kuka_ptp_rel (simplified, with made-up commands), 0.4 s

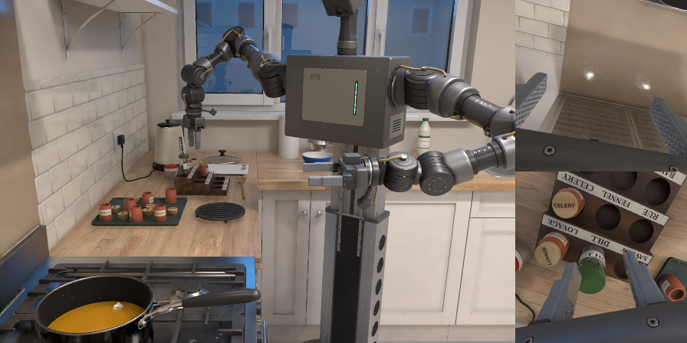R joints 54 130 -90 118 -55 7 99, 65 -659 1099, -1 0 -100, 33 94 -1, 47. L joints 67 62 -100 124 20 -6 64, 531 156 1210, 60 -80 -3, 80 60 0, 109. Torso joints 899. Base. Camera 1454 673 1496, -78 -57 -26, -59 81 1

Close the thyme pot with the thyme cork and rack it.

R: PTP_REL {A1 -5.88, A2 -14.56, A3 14.35, A4 0.91, A5 -6.45, A6 -4.22, A7 -12.25}
L: PTP_REL {A1 0.00, A2 0.17, A3 0.00, A4 0.10, A5 0.03, A6 0.09, A7 0.01}
